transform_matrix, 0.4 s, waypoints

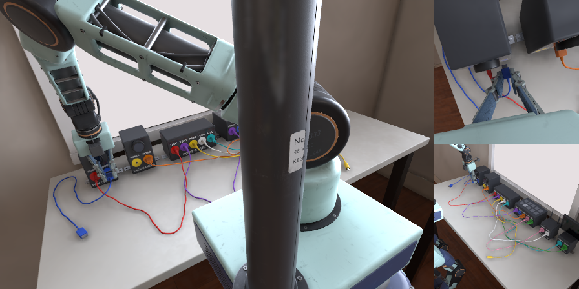R 562 292 843, 25 -1 -97, -1 -100 1, 19. Base. Camera -217 245 1303, 79 -36 -50, -46 -88 -10
matrix: 0.968 -0.010 0.251 0.562 -0.008 -1.000 -0.008 0.292 0.251 0.005 -0.968 0.843; gripper: 0.019
base: 0.000 0.000 0.000

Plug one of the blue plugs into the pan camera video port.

matrix: 0.966 -0.010 0.259 0.571 -0.008 -1.000 -0.008 0.293 0.260 0.006 -0.966 0.843; gripper: 0.000
